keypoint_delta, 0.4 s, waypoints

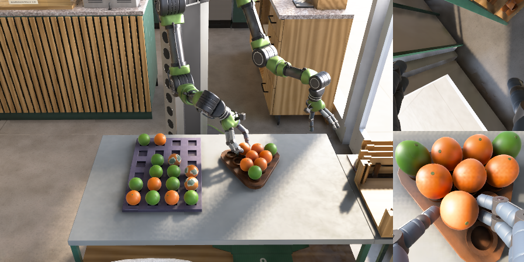R 179 963 1217, 45 76 -48, -61 -13 -78, 47, tips 0 -32 146, 12 32 147, -12 32 147. L 599 1077 1506, 35 82 -44, -51 57 65, 126, tips 0 75 145, 12 -74 147, -12 -74 147. Camera 1781, -1 59 81, 100 1 0

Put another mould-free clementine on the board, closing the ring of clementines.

R399449553464513463401511497t500493500i500507500m500507500 L500500500
